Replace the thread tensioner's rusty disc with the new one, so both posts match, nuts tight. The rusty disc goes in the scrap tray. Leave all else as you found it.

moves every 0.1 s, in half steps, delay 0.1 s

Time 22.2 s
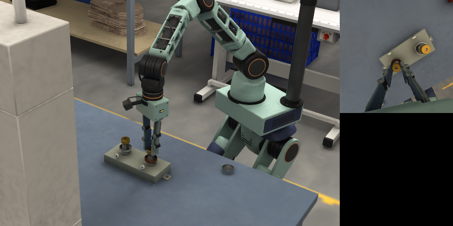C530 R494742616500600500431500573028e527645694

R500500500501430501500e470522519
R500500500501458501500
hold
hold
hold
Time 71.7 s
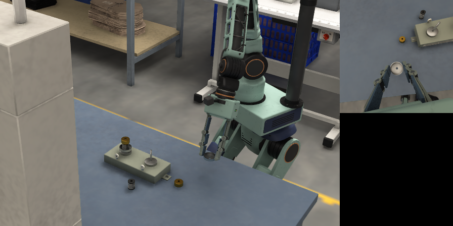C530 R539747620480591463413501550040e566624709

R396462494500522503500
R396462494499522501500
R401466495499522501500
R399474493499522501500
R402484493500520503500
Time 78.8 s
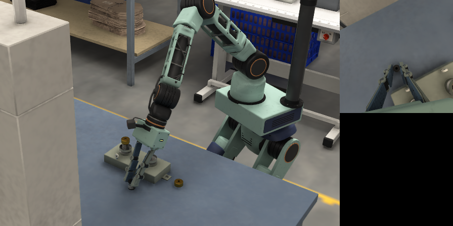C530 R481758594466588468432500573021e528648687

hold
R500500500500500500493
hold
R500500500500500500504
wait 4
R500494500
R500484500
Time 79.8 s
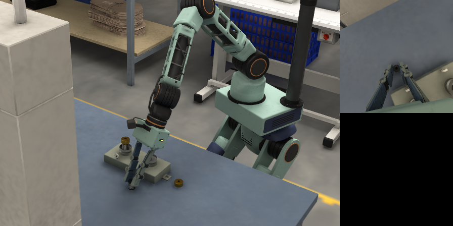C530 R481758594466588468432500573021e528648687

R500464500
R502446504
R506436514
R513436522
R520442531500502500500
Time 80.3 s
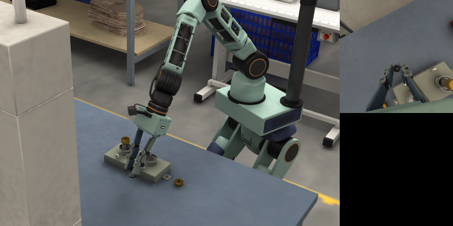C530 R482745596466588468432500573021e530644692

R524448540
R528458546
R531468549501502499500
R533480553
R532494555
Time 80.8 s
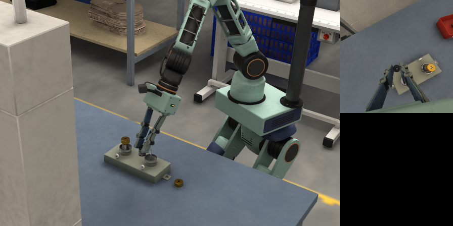C530 R489733607465588468433500574021e541633702

R528506549
R522512536501502499500
R512512519
R505510507
hold
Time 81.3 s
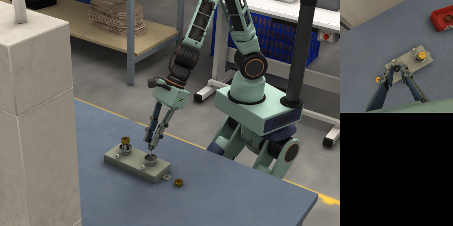C530 R495735617465588469434500575021e550628708

hold
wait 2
R500502500
hold
R500504500
R500508500
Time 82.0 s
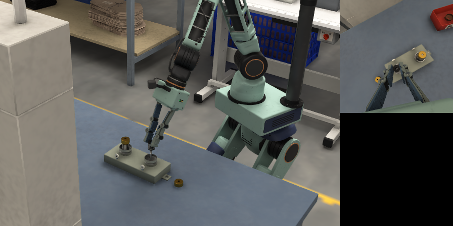C530 R495736617465588469434500575021e550628708

R500512500
R500518500
R500524500
R499530499
R500532500
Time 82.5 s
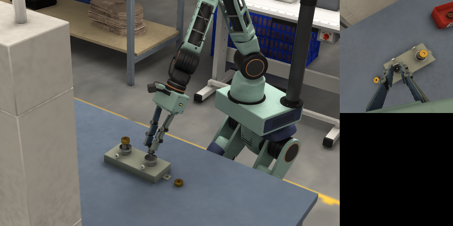C530 R495740617465588469434500575021e548629707

R500528500
R500522500
R500514500
R500508500
hold
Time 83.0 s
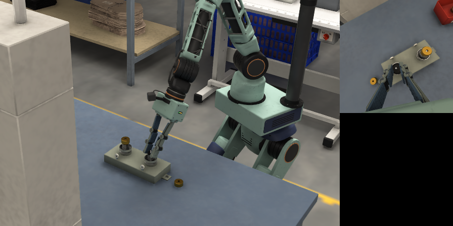C530 R494746617465588469434500575021e546631704

hold
R500500500500500500510
hold
hold
hold
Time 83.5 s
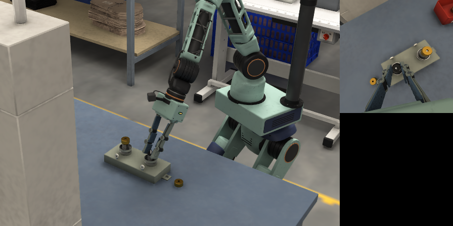C530 R494746617465588469434500575032e546631704

hold
R500496500
R500490500
R500474500
R504460498500498500500e506492521
R509456492504496498500e501496520
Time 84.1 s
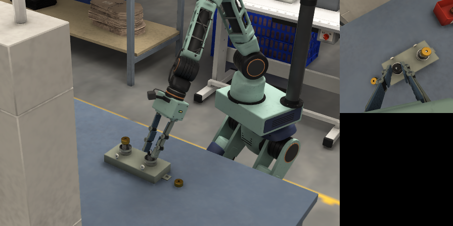C530 R495744617465588469434500575031e547630705

R517464483508492494513e493502507
R532480473514484491500e478512494
R543492466518478489500
R547508462520476486500
R546520460520476486500
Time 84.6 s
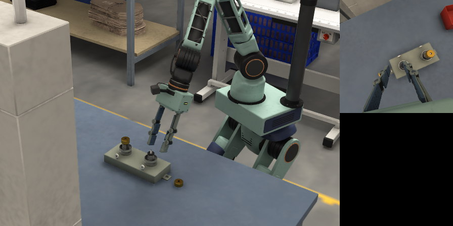C530 R501736612474593474426498567044e543632706

R539534468520476486500
R535544472520476486500
R534552474520476486500
R531554474520476486500
R527548479516480488500
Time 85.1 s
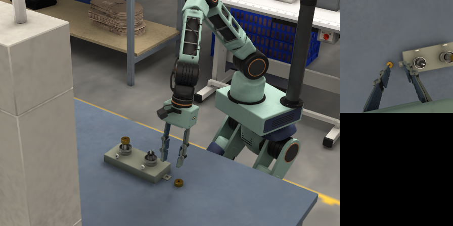C530 R512745603491599489412497548044e529644693

R522540482515482489500
R515524489508488494500
R507512495503496497500
R501502499
R499502499500500500500
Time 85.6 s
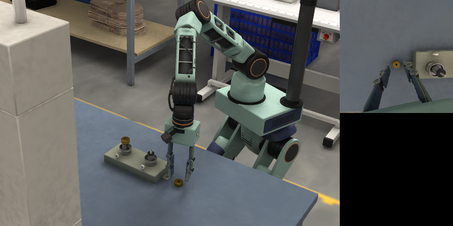C530 R517754599500600500406500535044e524654683

hold
hold
R500502500
R500506500
R499514499
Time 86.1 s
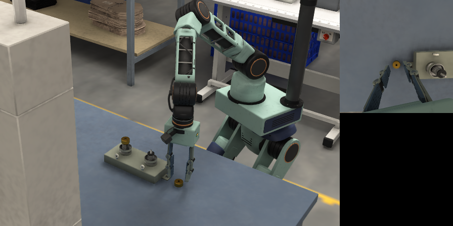C530 R517755599500600500406500535044e524654682

R499522499
R500524497
R501522499
R500514500
hold
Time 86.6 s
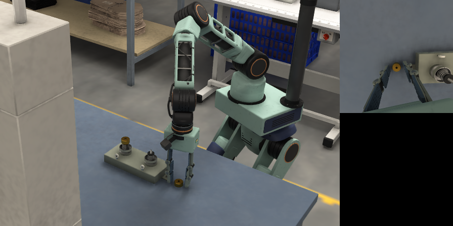C530 R517760599500600500406500535044e523657681

R500502500
R500502500500500500473
hold
hold
hold
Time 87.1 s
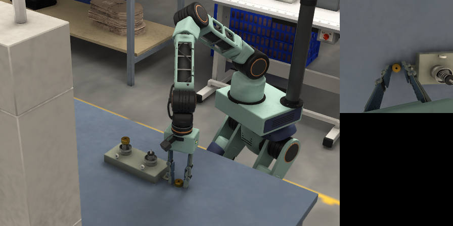C530 R517761599500600500406500535031e522657681

hold
hold
hold
hold
R500494500
R499486501
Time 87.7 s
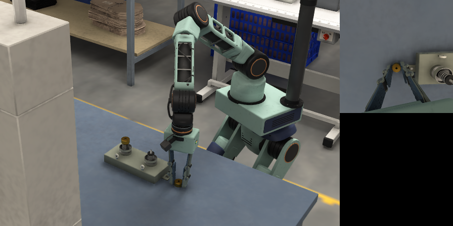C530 R517761599500600500406500535028e522657681

R492468506
R484454512
R477444517
R471440520500502500500
R470440524
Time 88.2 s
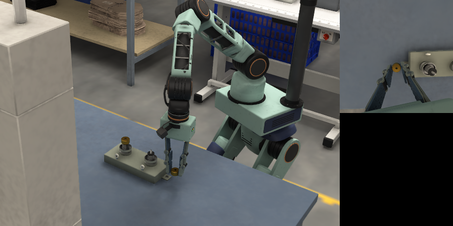C530 R513750602500600499406500535028e524653685

R469442526501502499500
R463450526
R459462531501502501500
R453476535501502501500
R450490538500502500500
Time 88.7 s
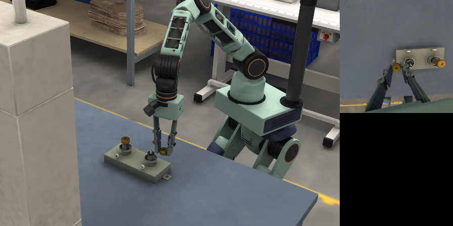C530 R503737609500600500407500537028e525648692

R455506532500502500500
R466512526
R482512514
R492508506
R497504500
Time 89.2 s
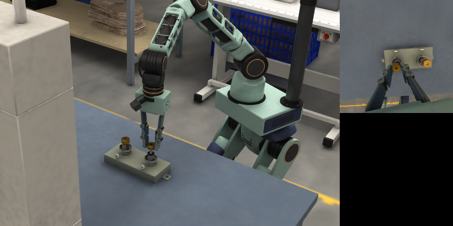C530 R494738616500600500407500538028e522648698

hold
hold
R500500500500502500500
hold
hold
hold
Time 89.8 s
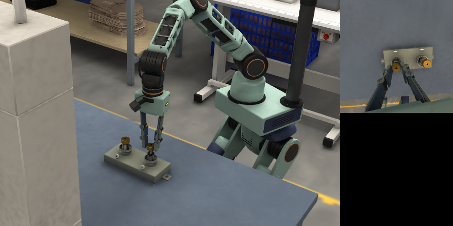C530 R494738616500600500408500539028e522649698

hold
R500502500
R500504500
R500508500
R500510500
R500510500
R500508500
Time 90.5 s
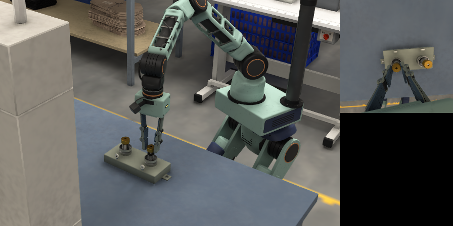C530 R494740616500600500408500539028e522649697

R500506500
R500504500
hold
hold
R500500500500546500500e505496497
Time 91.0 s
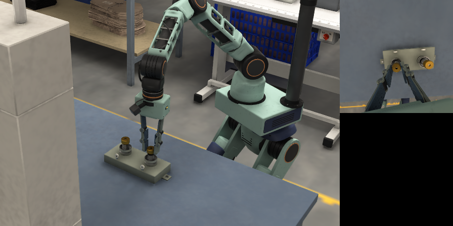C530 R494742616500600500408500539028e521649697

R500500500499592499500
R500500500499610499500
R500500500499612499500
R500500500499610499500
R500500500497610497500
